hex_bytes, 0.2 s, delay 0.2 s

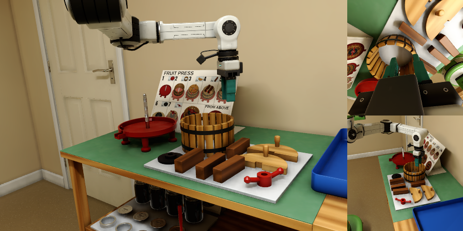R 173 188 978, 0 100 -1, 13 -1 -99, 36. Base. Camera 391, -2 24 97, 100 7 0

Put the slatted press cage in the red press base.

76863C8CA7ED8059B39D9800800800
